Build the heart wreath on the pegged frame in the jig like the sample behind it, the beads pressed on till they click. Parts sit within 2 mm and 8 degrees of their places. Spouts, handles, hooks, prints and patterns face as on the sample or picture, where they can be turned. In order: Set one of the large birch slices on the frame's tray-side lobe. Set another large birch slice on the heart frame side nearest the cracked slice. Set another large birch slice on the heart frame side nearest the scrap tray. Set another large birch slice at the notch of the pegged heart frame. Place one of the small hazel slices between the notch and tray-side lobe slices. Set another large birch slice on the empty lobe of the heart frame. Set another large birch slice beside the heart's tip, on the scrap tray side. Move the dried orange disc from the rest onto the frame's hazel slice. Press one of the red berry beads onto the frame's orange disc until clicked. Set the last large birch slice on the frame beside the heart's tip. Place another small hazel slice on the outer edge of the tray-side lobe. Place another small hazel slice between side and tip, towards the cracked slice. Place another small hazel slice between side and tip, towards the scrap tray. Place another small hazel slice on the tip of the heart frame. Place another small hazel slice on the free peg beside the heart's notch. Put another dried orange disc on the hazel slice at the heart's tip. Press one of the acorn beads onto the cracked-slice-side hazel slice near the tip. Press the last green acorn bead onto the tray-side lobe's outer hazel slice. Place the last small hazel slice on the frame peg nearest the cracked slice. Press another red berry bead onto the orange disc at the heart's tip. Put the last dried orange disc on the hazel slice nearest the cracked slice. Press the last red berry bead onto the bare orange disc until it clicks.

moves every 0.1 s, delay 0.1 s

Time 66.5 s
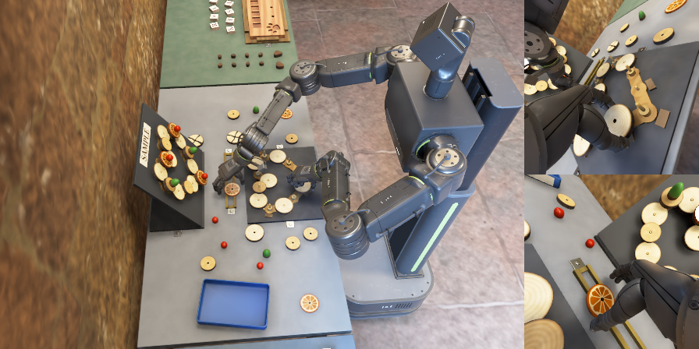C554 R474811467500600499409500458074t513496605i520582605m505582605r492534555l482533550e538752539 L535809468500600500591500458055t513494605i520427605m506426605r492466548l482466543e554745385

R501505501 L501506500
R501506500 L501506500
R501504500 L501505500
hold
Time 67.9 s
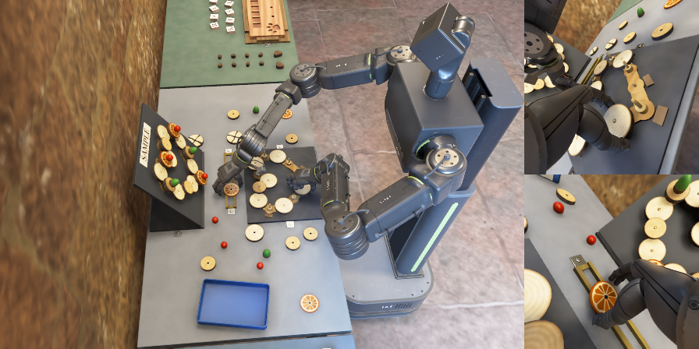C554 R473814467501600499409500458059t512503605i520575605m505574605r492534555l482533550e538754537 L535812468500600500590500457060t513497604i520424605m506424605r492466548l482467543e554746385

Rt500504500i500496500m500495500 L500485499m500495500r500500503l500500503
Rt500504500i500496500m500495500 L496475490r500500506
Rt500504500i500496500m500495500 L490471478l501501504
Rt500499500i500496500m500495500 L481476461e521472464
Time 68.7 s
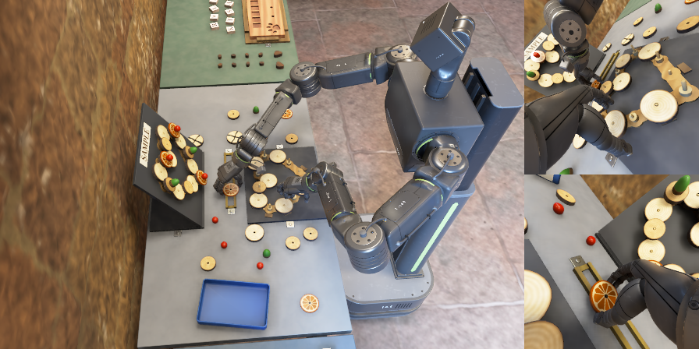C554 R473812467500600499409500458050t513506605i520570606m505569606r492534555l482533550e538753538 L524802447500600500590500457071t513502604i520419605m506419605r492466555l482467549e566734368

R514462500501497500500t501513499i500496499 L456499442
R532462499501494500500i499493500m500492499l501500498 L450499448e510487491
R549470498500491500500t500511499r500500498 L445499454e498487500
R559484498500489500500i499493500r500500498l500500498e502494521 L440498462500499501500e487488510
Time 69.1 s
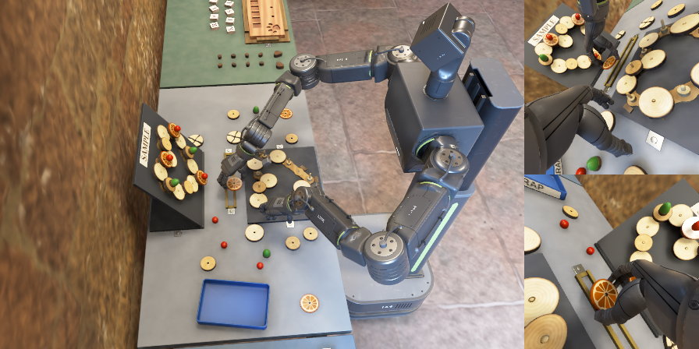C554 R481801466500600500412500453048t513508605i520570606m505568606r492534552l483533547e537747544 L508802429501600500590499457071t513502604i520419605m506419605r492466555l482467550e572730363

R558496499500489500500t500512499r500500498l500500498 L436499468
R545505500500491499500 L432499474
R530509500500493499500r500500498l500500498 L432501477
R516508500 L438507482
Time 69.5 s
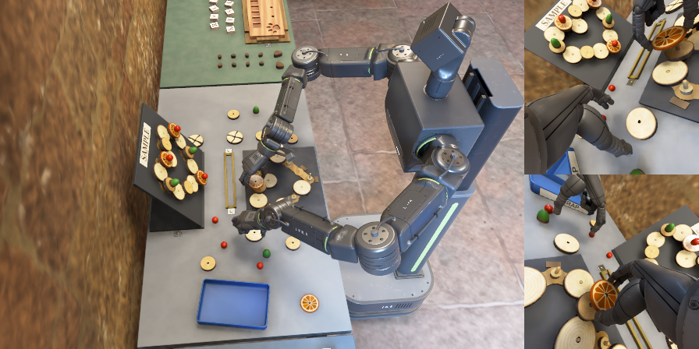C554 R497801466499600500417500444048t513507605i520569606m505568606r492534550l482533545e539747551 L486802419500600500591500458071t513502604i520419605m506419605r492466555l482467550e564729370

L447513485
Rr500501498l500501499 L465518491
L481518496
L494513499
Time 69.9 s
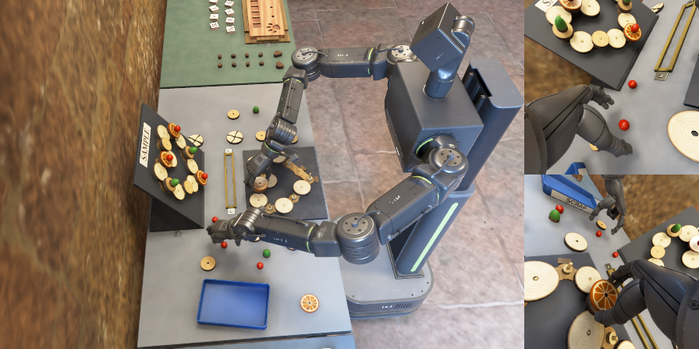C554 R498802466500600500418500442048t513507605i520569606m505568606r492535548l482534544e539748552 L472807414500600500591500458071t513502604i520419605m506419605r492466555l482467550e557735378

hold
Rr499501499l500501499
hold
hold
hold
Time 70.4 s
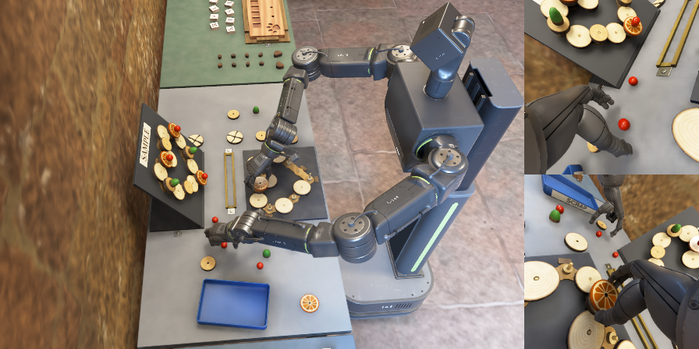C554 R498802466500600500418500442048t513507605i520569606m505568606r491536547l482535543e539748552 L471808414500600500591500458071t513502604i520419605m506419605r492466555l482467550e557737379

hold
L502499502
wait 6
R500500502 L501500501t500494500i500505500m500505500
R499501503 L501502501t500488500i500511500m500511500
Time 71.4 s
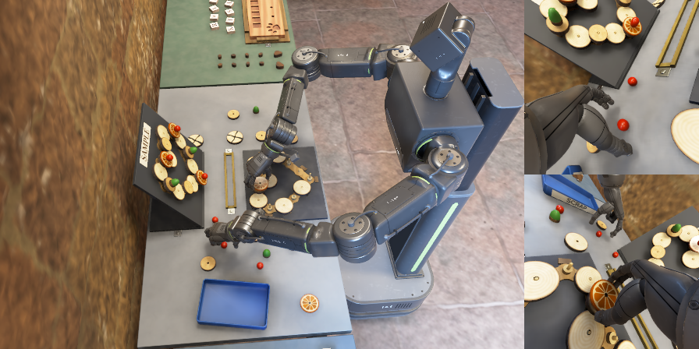C554 R499802466500600500418500442048t513507605i520569606m505568606r491536547l482535543e539748552 L471808415500600500591500458070t513502604i520419605m506419605r492466555l482467550e557737379

R499502504 L501503501t500488500i500512500m500512500
R499503503 L502504501t500488500i500511500m500512500
R500504501 L502505500t500489500i500511500m500512500
R501504500 L502505500t500497500i500502500m500502500
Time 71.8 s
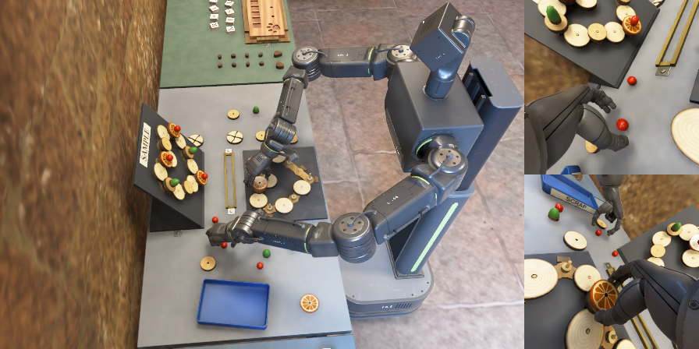C554 R498803467500600500418500442048t513507605i520569606m505568606r491536547l482535543e540748552 L471810415500600500591500458043t513489605i520433606m506433605r492466555l482467550e557738379

R501504500 L501505500t500493499i499504499m500503499r500500498l500500498
R501504501 L501504501t500499500i500503500m500503500r499500500l501500500
R501504501 L501504501i500503500m500502500l500500501
R501505501 L502504501t500496500i500504500m500504500r500500499l500499500
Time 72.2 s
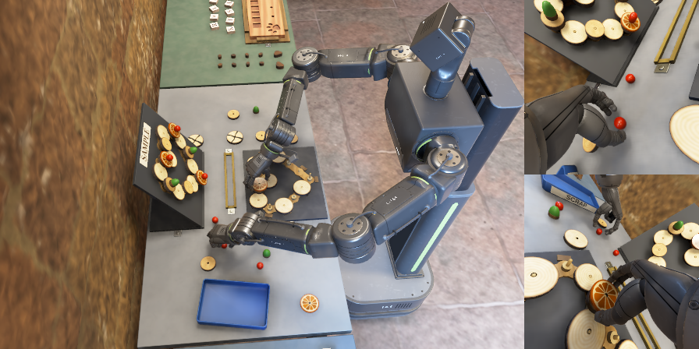C554 R498804467500600500418500442048t513507605i520569606m505568606r491536547l482535543e540749552 L471811414500600500591500458033t513483604i520437605m506437605r492466554l482467549e557739379

R501506501 L502505501t500499500i500501500m500501500r500500501l500500501
R501506500 L502505501t500494499i500503499m500503499r501500500l500500499e497503504
R501505500 L501504501t500501500i500499500m499500500r500500501l500500501e496503505
Li500499500e497501504
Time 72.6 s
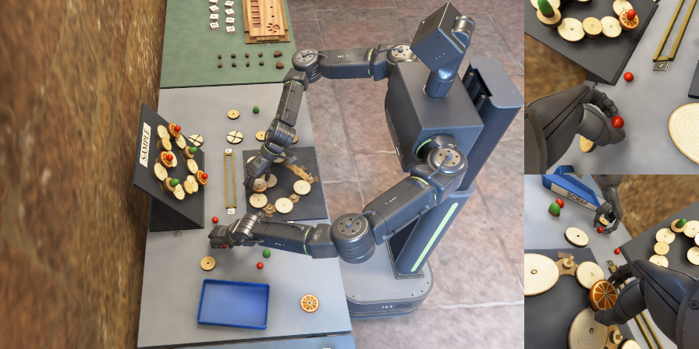C554 R498806467500600500418500442048t513507605i520569606m505568606r491536547l482535543e540751552 L471813415500600500591500458027t513480604i520441605m506440605r492466555l482467550e556739380

Lm500499501
Lt500501500
hold
hold
R501500501t500507500i500497500m500497500 Lt500495500i500504500m500506499
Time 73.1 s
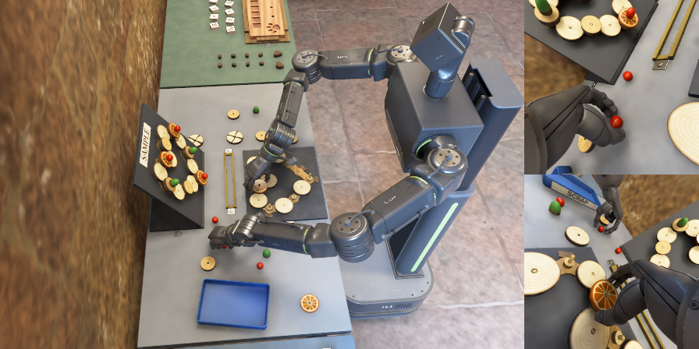C554 R498807467500600500418500442048t513507605i520569606m505568606r491536547l482535543e540751551 L471814415500600500591500458030t513482604i520440605m505439606r492466555l482467550e556739380

Rt501500500i500500501m500499500 L502500500
Rt500499500i500501500m500501500 Li500504500m500506500
Rt500498500i500502500m500502500 Lt500496500i500504500m500505500
Rt500498500m500502500 Lt500497500i500504500m500504500
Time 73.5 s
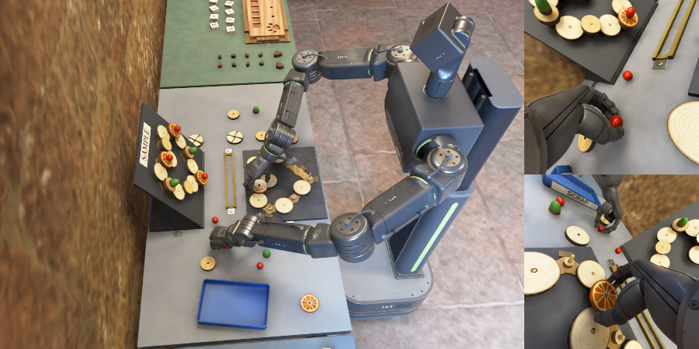C554 R498807467500600500418500442052t513505605i520571606m505569606r491536547l482535543e540751552 L471814414500600500591500458019t513477604i520444605m505446605r492466555l482467550e556739380

Rt500497500i500503500m500503500 Lt500497500i500504500m500505500
Rt500492500i500508500m500510500r500500502l500499503 Lt500501500i500505500m500501500
Rt500492500i500510500m500512500r500499503 Li500505500
Rr500498506l500498505 Li500505500m500499499
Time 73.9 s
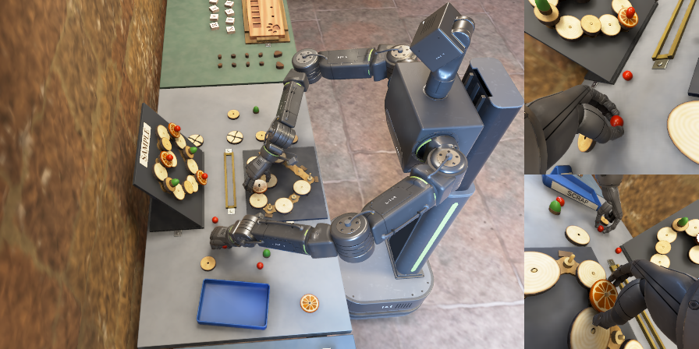C554 R498807467500600500418500442067t513499605i520578606m505578606r491535548l481534545e540751552 L471814414500600500591500458016t513477605i520449606m505448606r492466555l482467550e556739380

Ri500504499m500504499r500499503l500500503 Lt500492498i499501499m500504498l501500499
Lt501485496i499503498m500507497r500500497l501500498
Rr500500502l501500501 Lt501489498i499501499m500505499
Rl501500501 Lt501490498i499504499l500500498
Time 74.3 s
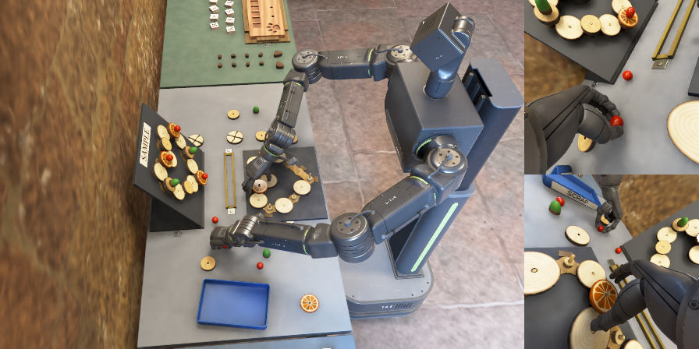C554 R498807467500600500418500442073t513496605i520582605m505582605r491534552l481534548e540751552 L471814414500600500591500458014t513475604i520449605m506449605r492466554l482467549e556739380

Lt501489497i499505498m499506498r500500498l500500498
Rr500500502l500500501 Lt501488496i499506498m499507497r500500498
Lr500500498l501500498
R501495500 Lt501488496i499506498m500507497r500500498
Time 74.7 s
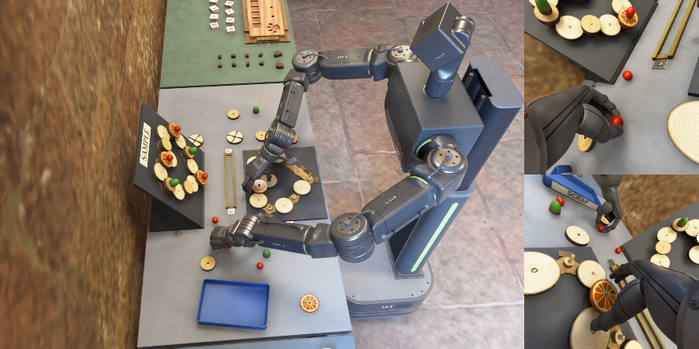C554 R498807467500600500418500442073t513496605i520582605m505582605r491534554l482534549e540751552 L471814414500600500591500458013t513475604i520449605m505449605r492466551l482467547e556739380

R501488500r500500501l500500501 Lt501487496r500500498l500500498
R499474503 Lr500500498
R495457509 Lr500499498l500500498
R486452520499499500500l501499500e499472516 L501496501t501486496i499507498m499508497l500499498
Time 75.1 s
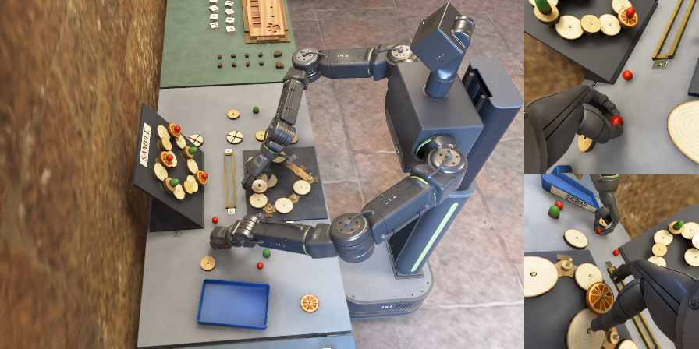C554 R497801467500600500418500442073t513496605i520582605m505582605r491534555l482533550e540748553 L471814414500600500591500458013t513475604i520449605m505449605r492466549l482467545e556739380

R475459534 L501490501
R465475546500498500500 L502479502r500499499
R459489553500497500500 L504465505t501485496l500499499
R463500549 L509458516t501485495
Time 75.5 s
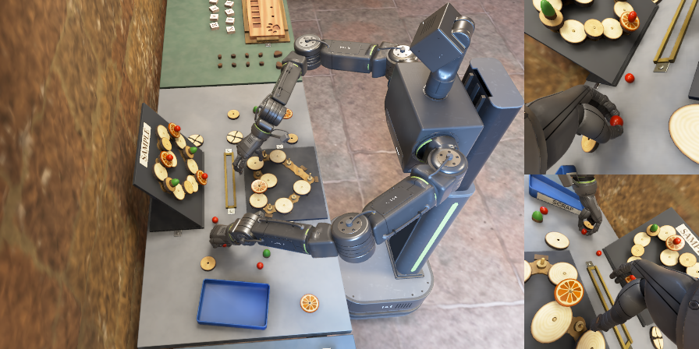C554 R487790480500600500420500441073t513496605i520582605m505582605r491534555l482533550e541741561 L472809415500600500591500458013t513475604i520449605m504450605r492465548l482466543e557736379

R472506537e505502510 L517458531e501468496
R484508522e503501505 L525468546t501483494i499508497m500509496r499499499e498469502
R493505510 L531480556e494476508
L535491561e492484512
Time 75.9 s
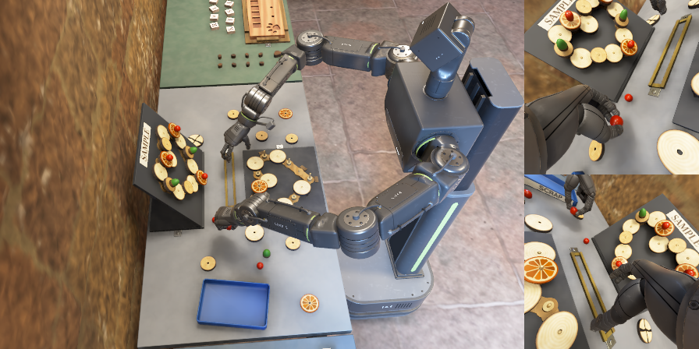C554 R480792489500600500420500439073t513496605i520582605m505582605r491534555l482533550e543741564 L478798427499600500591500458012t513474604i520449605m504450605r491464547l482465543e557726378

L536497563e489493516
L536500564e487496520
L535500565
L534501562
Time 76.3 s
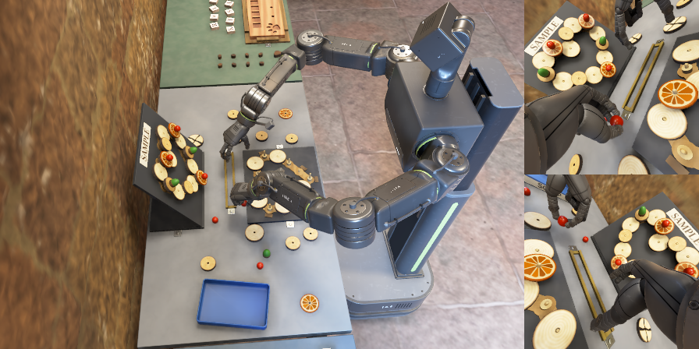C554 R479793490500600500420500440073t513496605i520582605m505582605r491534555l482533550e543741564 L489797448499600499591500458012t513474604i520449605m505450605r491464547l482465542e554724383

L531503557
L525505545
L518507531
R501500500 L511507517501501499500
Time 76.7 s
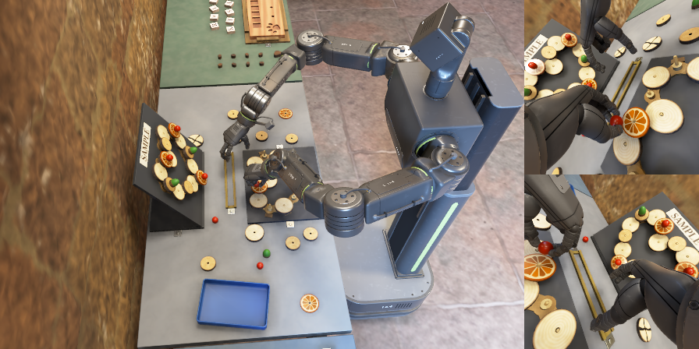C554 R479793490500600500420500440073t513496605i520582605m505582605r491534555l482533550e543741564 L498799464500600500591500458012t513474604i520449605m505450605r491464547l482465542e549727391

hold
L503502502
L502501500500500500500
L501500500
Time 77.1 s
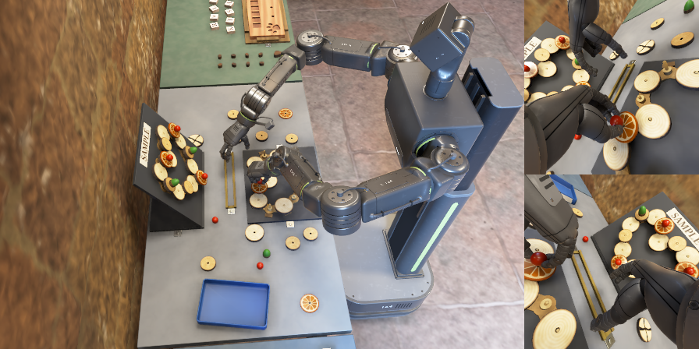C554 R479793490500600500420500440073t513496605i520582605m505582605r491534555l482533550e543741564 L499800466500600500590500457012t513474604i520449605m505450605r491464547l482465542e549728392

hold
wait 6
L501500498
hold
hold
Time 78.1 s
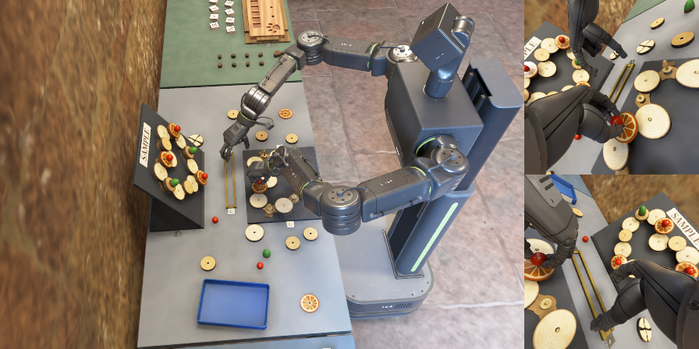C554 R479793490500600500420500440073t513496605i520582605m505582605r491534555l482533550e543741564 L499800466500600500591500458012t513474604i520449605m505450605r491464547l482465542e549728392

Lt501484495i498508497m500510495
hold
hold
hold
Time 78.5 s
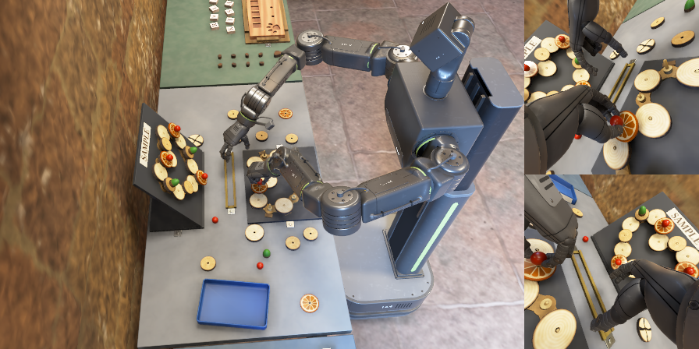C554 R479793490500600500420500440073t513496605i520582605m505582605r491534555l482533550e543741564 L499800466500600500591500458012t513475604i520449605m505450605r491464547l482465542e549728392

L500501499
L500503499
L500505499
L501506500
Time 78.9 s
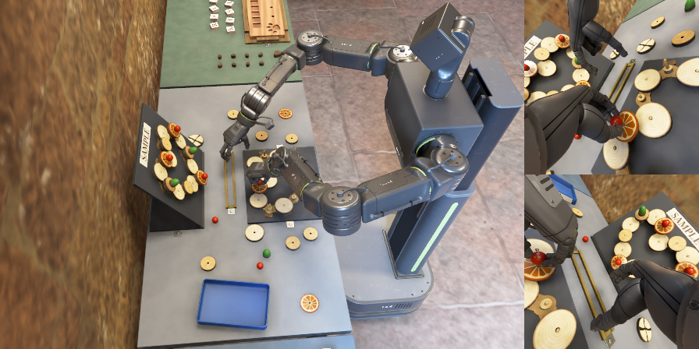C554 R479793490500600500420500440073t513496605i520582605m505582605r491534555l482533550e543741564 L498801466500600500591500458012t513475604i520449605m505450605r491464547l482465542e549728392

L501506500
L501505500
hold
hold
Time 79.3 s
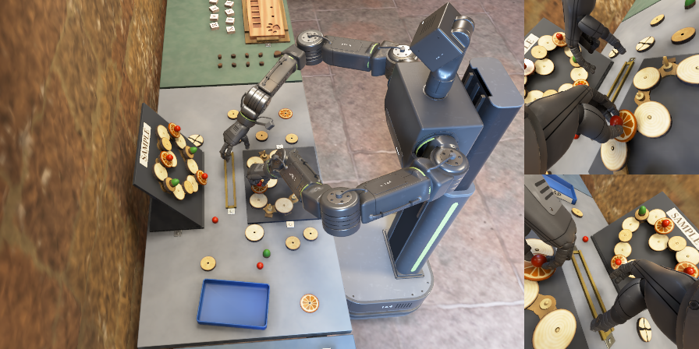C554 R479793490500600500420500440073t513496605i520582605m505582605r491534555l482533550e543741564 L498803466500600500591500457012t513475604i520449605m505450605r491464547l482465542e549730392

hold
hold
L502501500t503473488i498512495m500514492r500500501l500500501
L501503500t505461477i497519491m499520487
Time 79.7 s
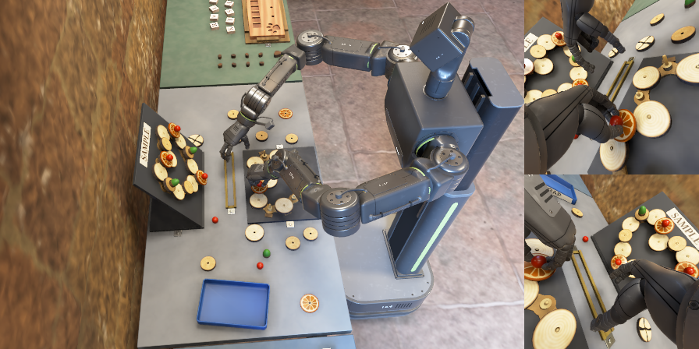C554 R479793490500600500420500440073t513496605i520582605m505582605r491534555l482533550e543741564 L498803466500600500591500458012t513475604i520450605m505450605r491464547l481465543e549730392

L501506500t505460477
L501507500r500500499e499501502
L501508499i501521491m499521487l501500499
L501509499
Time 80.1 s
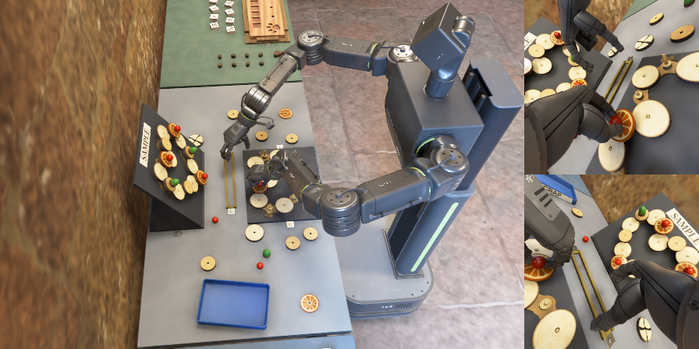C554 R480793490500600500420500440073t513496605i520582605m505582605r491534555l482533550e543741564 L499804466500600500590500457012t514474604i515449604m504451604r491464547l481465543e548730392

L501512498
L500514498
L500516498t504461476m500519489r500499500
L500499499
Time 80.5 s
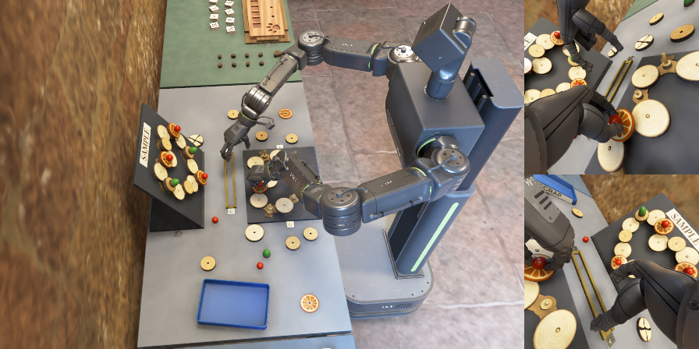C554 R480792490500600500420500440073t513496605i520582605m505582605r491534555l482533550e543741564 L498805466499600500590501457010t515474604i517449605m504453603r491464547l482465542e548731393

Lm500517491
hold
hold
hold
